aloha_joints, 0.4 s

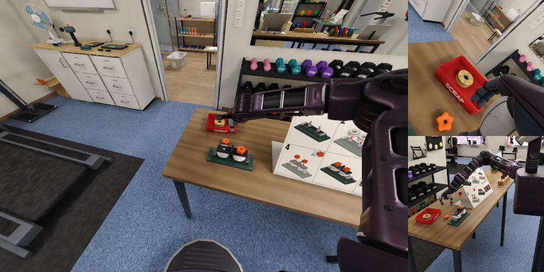R joints 112 29 -125 100 -115 50 -99, 573 -81 116, 0 0 -100, 100 6 0, 47, tips 13 10 104, 20 69 105, 5 70 105, -8 34 55, -18 33 50. Torso joints 654. Base. Camera 131 4 525, 68 5 -73, 7 -100 0
[1.948, 0.509, -2.189, 1.745, -2.013, 0.880, -1.723, 0.59, 0.013, 0.010, 0.104, 0.020, 0.069, 0.105, 0.005, 0.070, 0.105, -0.008, 0.034, 0.055, -0.018, 0.033, 0.050, 0.654, 0.000, 0.000, 0.000]

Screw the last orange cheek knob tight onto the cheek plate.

[1.865, 0.545, -2.170, 1.648, -1.924, 0.659, -2.150, 0.58, 0.013, 0.009, 0.104, 0.020, 0.069, 0.105, 0.006, 0.070, 0.106, -0.009, 0.034, 0.055, -0.018, 0.033, 0.050, 0.654, 0.000, 0.000, 0.000]
